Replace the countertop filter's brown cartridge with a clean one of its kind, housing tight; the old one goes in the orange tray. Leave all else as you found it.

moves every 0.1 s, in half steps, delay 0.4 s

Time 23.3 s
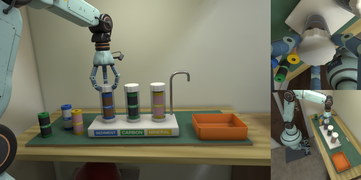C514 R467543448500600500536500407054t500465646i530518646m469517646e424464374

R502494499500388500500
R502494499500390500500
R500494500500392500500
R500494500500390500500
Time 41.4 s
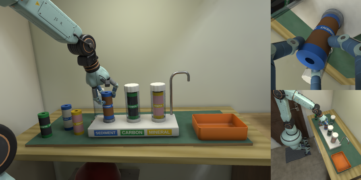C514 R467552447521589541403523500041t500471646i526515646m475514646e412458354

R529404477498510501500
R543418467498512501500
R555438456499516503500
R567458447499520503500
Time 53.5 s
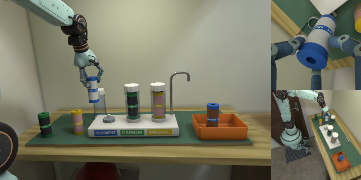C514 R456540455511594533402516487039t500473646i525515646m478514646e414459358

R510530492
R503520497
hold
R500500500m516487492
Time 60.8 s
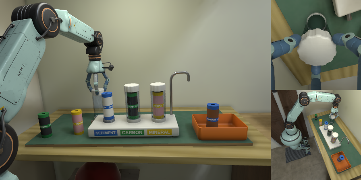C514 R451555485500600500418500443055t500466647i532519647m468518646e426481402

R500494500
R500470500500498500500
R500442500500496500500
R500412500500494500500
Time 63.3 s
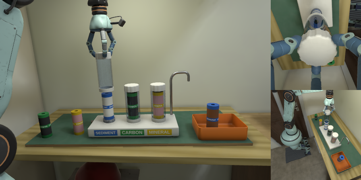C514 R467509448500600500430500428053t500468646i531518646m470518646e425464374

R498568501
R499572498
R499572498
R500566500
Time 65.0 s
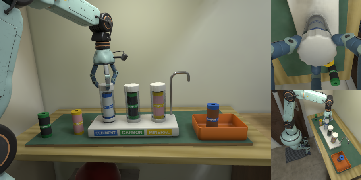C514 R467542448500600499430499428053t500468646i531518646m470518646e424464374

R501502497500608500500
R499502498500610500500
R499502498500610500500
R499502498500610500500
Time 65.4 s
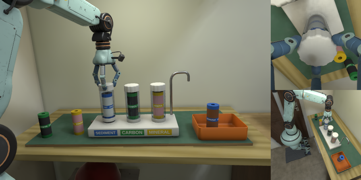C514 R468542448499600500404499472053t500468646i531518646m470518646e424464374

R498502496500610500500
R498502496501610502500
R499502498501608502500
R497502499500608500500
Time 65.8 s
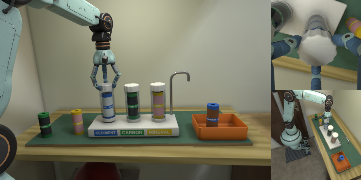C514 R468542447500600500414500551053t500468646i531518646m470518646e424464374

R497502499500608500500
R497502499500610500500
R497502499500610500500
R498502501500608500500
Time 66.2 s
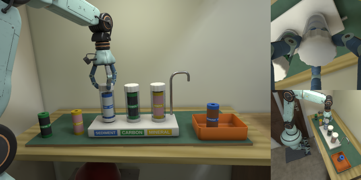C514 R467542447500600500478500597053t500468646i531519646m469518646e424464373

R498502501500610500500
R498502501500608500500
R498502501500608500500
R498502501500610500500
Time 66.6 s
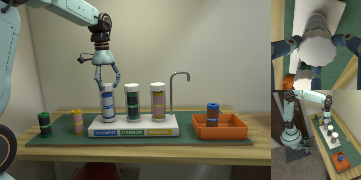C514 R467542447501600500556500583053t500468646i531519646m470518646e423463373

R499502503500608500500
R499502503500608500500
R499502503500608500500
R501502502500608500500
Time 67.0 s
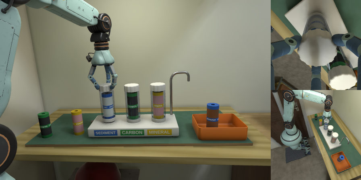C514 R467542447501600500599500517053t500468646i531518646m470518646e423464373

R501502502500610500500
R501502502500608500500
R501502502500610500500
R502502499500610500500
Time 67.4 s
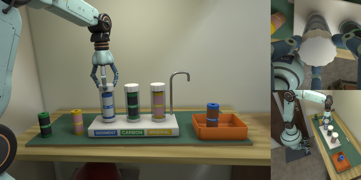C514 R467542448500600499574499433053t500468646i531518646m470518646e424464374

R502502499500610500500
R502502499498602501500
R500502500498562501500
hold
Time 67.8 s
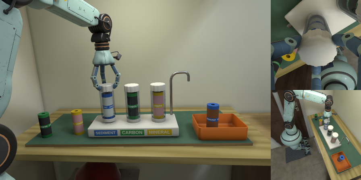C514 R467542448500600500512500401053t500468646i531518646m470518646e424464374

R500502500500504500500
R500502500500500500500
Rt500524490i467481483m532482484
Rt500509498i488493497m512493497
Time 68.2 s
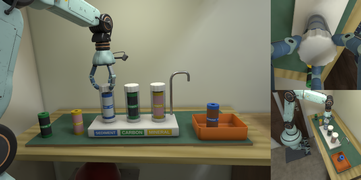C514 R467542448500600499464499407053t500468646i531518646m470518646e424464375

R500500500t500499500i501500500m499500500
Rt500497500i502501500m498501500
R500500500500492500500t500495500i504502500m496502500
R500500500500456500500t500492500i505503500m495503500
R500500500500416500500t500493500m495503500
R499500498501396502500i501501500m498501500
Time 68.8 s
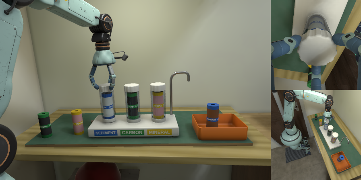C514 R467542448500600499464499407058t500465646i534520646m467519646e424464375

R499500498501394502500t500499500
R500500500500392500500
R500500500500392500500
R500500500501394502500
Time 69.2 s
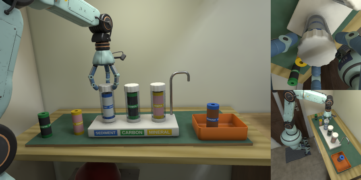C514 R467542448500600499514499401069t500458646i537522646m463522646e424464375

R500500500501394502500
R500500500502392499500
R500500500502394499500
R499498498500394500500
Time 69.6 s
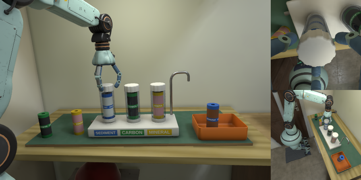C514 R467542448500600499586500449068t500458646i537522646m463522646e424464375

R500500500500394500500
R500500500500394500500
R500500500498394501500
R500500500498394501500
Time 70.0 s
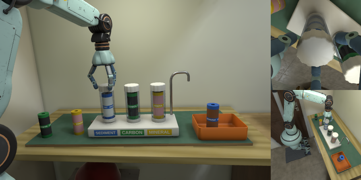C514 R467542448500600500599500517068t500458646i537522646m463522646e424464374

R500500500501394502500
R500500500501394502500
R499500498500394500500
R500500500500394500500
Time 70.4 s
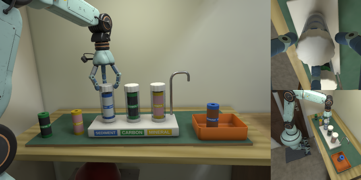C514 R467542448500600499557501582068t500458646i537522646m463522646e424464374

R500500500500392500500
R502500499500394500500
R499500498500396500500
R500498500500394500500
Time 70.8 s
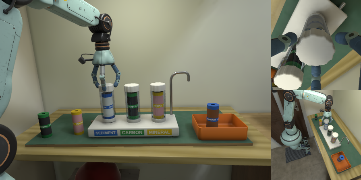C514 R467542448500600500471500596068t500458646i537522646m463522646e424464374

R500500500500394500500
R500500500500392500500
R500500500500392500500
R500500500500394500500
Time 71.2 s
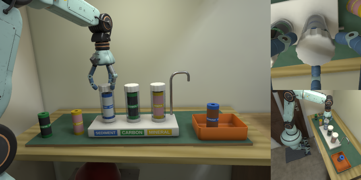C514 R467542448500600499417500556068t500458646i537522646m463522646e424464374

R499500498500396500500
R499500498500392500500
R500500500500400500500
R500500500500436500500
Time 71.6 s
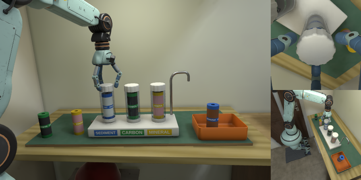C514 R467542448500600499402500480068t500458646i537522646m463522646e424464374

hold
hold
hold
Rt500504500i496497500m504498500
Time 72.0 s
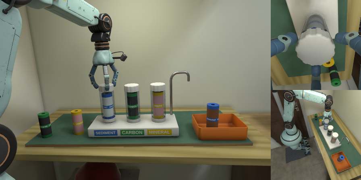C514 R467542447500600499436500423068t500458646i537522646m463522646e424464374

hold
Rt500504500i496497500m504497500
R500500500501504502500t500504500i496498500m504497500
R500500500501522502500t500504500i496498500
R500502500500546500500t500499500i496498500m504498500
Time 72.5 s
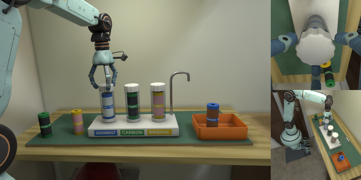C514 R467542447500600499436500423062t500461646i534520647m466520646e424464374

R500502500500576500500t500505499i493496498m507496498
R500500500500598500500t500519494i476487490m523486491
R502500499500608500500t500532487i463479479m536479480
R502500499500610500500t500535484i460477475m539477475
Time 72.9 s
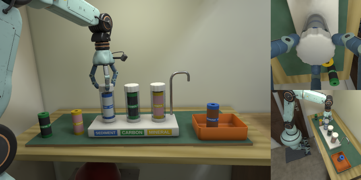C514 R467542448500600500424500435057t500463646i532518647m468518646e424464374

R500500500500610500500t500533485
R500500500498610501500
R499500498498610501500
R499500498500610500500m539477476
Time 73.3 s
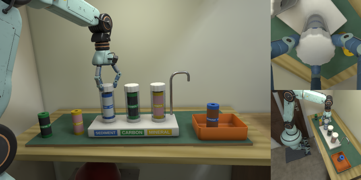C514 R467542448500600500401500517053t500465646i530518646m470517646e424464374

R499500498500610500500
R499500498500612500500
R499500498500610500500
R499500498501610502500
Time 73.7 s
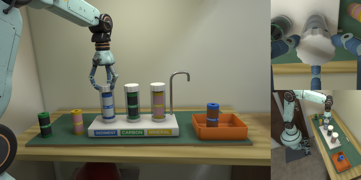C514 R467543448500600500436500577053t500465646i530518646m470517646e424464374

R499500498501612502500
R500500500500610500500
R498500501500610500500
R498500501501610502500
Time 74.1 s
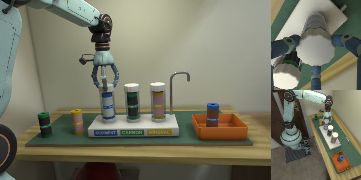C514 R467543448500600501514500599053t500465645i530518646m470518646e424464374

R500500500501610502500
R500500500500612500500
R498500501500610500500
R500500500501610502500
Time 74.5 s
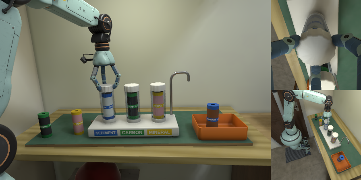C514 R467543448500600501582499558053t500465645i530518646m470518646e424464373

R500500500501610502500
R500500500500610500500
R500500500500612500500
R500500500500610500500
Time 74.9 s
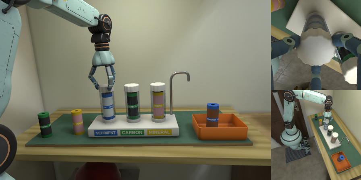C514 R467543447500600500598500479053t500465645i530518646m470518646e424464374

R500500500500610500500
R500500500500610500500
R500498500500610500500
R500498500500602500500
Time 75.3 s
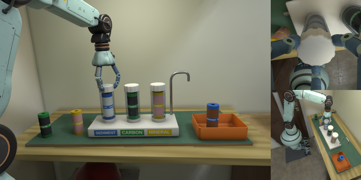C514 R467543448500600500551500414053t500465645i530517646m470518646e424464374

R500500500502566499500
hold
hold
R500498500500500500500
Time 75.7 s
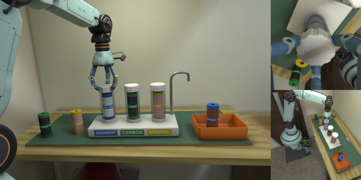C514 R467543448500600499473499404053t500465645i530517646m470518646e424464374

hold
Rt500525490i469481483m531481484
Rt500509498i488493497m511493497
Rt500499500i501500500m499500500
Rt500497500i502502500m498502500
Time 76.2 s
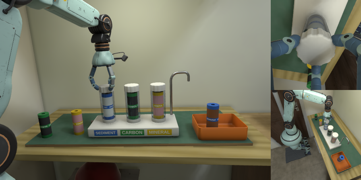C514 R467543448500600500463500407055t500464646i531518646m469518646e424464374

R500500500500492500500t500496500i504502500m496502500
R500500500500456500500t500495500i505503500m495503500
R500500500500418500500
R500500500500400500500
R500500500500398500500
R500500500500396500500
R500500500500396500500
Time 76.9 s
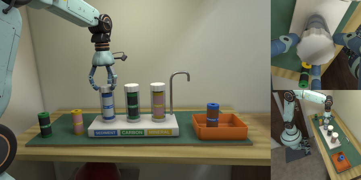C514 R467543448500600500495500400066t500459646i536521646m465521646e424464374

R500500500500394500500
R500500500500396500500
R500500500500396500500
R500500500500394500500
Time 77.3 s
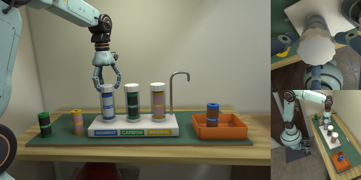C514 R467543448500600500566500425068t500458646i537521646m464521646e424464374

R500500500500396500500
R500500500500396500500t500500501
R500500500500396500500
R502500499500396500500
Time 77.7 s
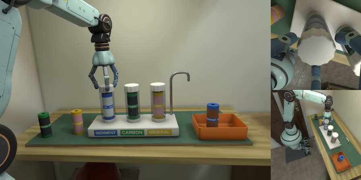C514 R467543448500600500600500503068t500458646i537521646m464521646e424464374

R502500499500396500500
R500500500500396500500
R500500500500394500500
R500500500500396500500
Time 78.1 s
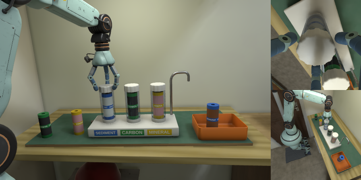C514 R467543448500600500576500565068t500458647i537521646m464521646e424464374

R500500500499396498500
R501500502499394498500
R500500500500396500500
R500502500500404500500
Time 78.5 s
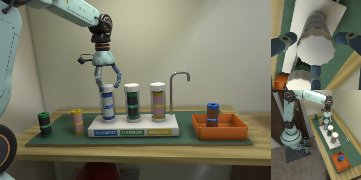C514 R467543448500600500508500600068t500458647i537521646m464521646e424464374

R500500500500440500500
R500500500500478500500
hold
R500500500
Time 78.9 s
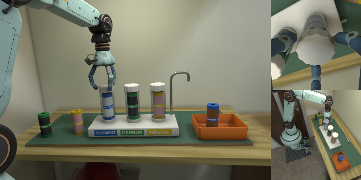C514 R467543448500600500437500577068t500458647i537521646m464521646e424464374

Rt500505500i496497501m504498501
Ri496497501
Rt500505500i496497500m504497500
Rt500506500i495497500m504497500
R500500500500504500500t500503500i495497500m504497500
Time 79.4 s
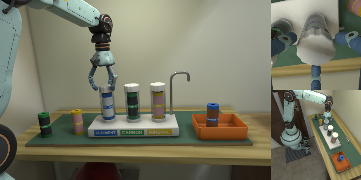C514 R467543448500600500430500571067t500459647i536521647m464521646e424464374

R500502500500522500500t500500499i498499500m504497500
R500502500500546500500t500514496i484491494m515491495
R500502500500572500500t500527490i468483484m530482485
R500500500500592500500t500537483i458477473m541476474
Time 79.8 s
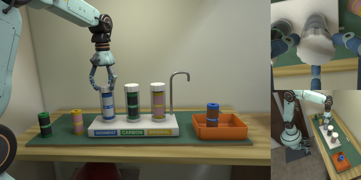C514 R467543448500600500430500572057t500463647i532518647m468519647e424464374

R500500500500602500500t500535483
R501500502500602500500
R499500503500604500500
R501500502501602502500t500533484
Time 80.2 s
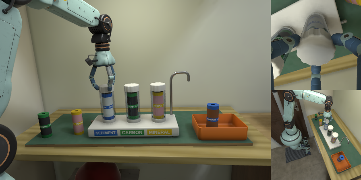C514 R467543448500600500464500593053t500465646i531517646m470518646e424464374

R501500502501602502500
R501500502500602500500
R501500502500604500500
R501500502500598500500
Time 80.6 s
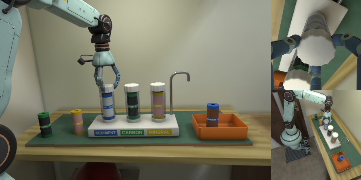C514 R467543447501600500539500592053t500466646i531517646m470518646e424464374

R501500502500574500500
R500500500500548500500
R500500500503534501500
R502500499503532501500
